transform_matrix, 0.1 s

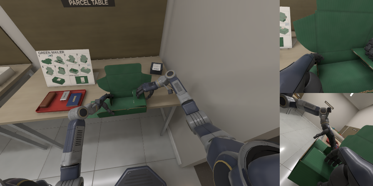R 567 -81 907, -2 39 -92, -5 92 39, 56, tips 15 10 124, 21 82 125, 4 81 125, -12 82 122, -28 84 109. L 540 129 890, 15 -62 -77, -99 -11 -10, 96, tips 15 25 116, 21 -118 117, 3 -120 118, -15 -121 114, -29 -115 94. Base. Head -6 47. Camera 112 -9 1448, 68 -8 -73, -11 -99 0
right matrix: -0.998 -0.053 -0.017 0.567 -0.056 0.921 0.386 -0.081 -0.004 0.386 -0.922 0.907; gripper: 0.056; thumb: 0.015 0.010 0.124; index: 0.021 0.082 0.125; middle: 0.004 0.081 0.125; ring: -0.012 0.082 0.122; little: -0.028 0.084 0.109
left matrix: 0.026 -0.988 0.150 0.540 -0.775 -0.115 -0.621 0.129 0.631 -0.100 -0.770 0.890; gripper: 0.096; thumb: 0.015 0.025 0.116; index: 0.021 -0.118 0.117; middle: 0.003 -0.120 0.118; ring: -0.015 -0.121 0.114; little: -0.029 -0.115 0.094
base: 0.000 0.000 0.000
head: -0.112 0.821

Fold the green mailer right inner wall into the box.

right matrix: -0.999 -0.039 -0.006 0.567 -0.038 0.932 0.361 -0.081 -0.008 0.361 -0.933 0.905; gripper: 0.044; thumb: 0.016 0.021 0.123; index: 0.021 0.077 0.125; middle: 0.004 0.078 0.125; ring: -0.012 0.079 0.122; little: -0.028 0.082 0.109
left matrix: 0.024 -0.991 0.135 0.539 -0.768 -0.105 -0.631 0.126 0.640 -0.088 -0.764 0.887; thumb: 0.014 0.024 0.116; middle: -0.013 -0.113 0.118; ring: 0.007 -0.113 0.114; little: -0.028 -0.116 0.093
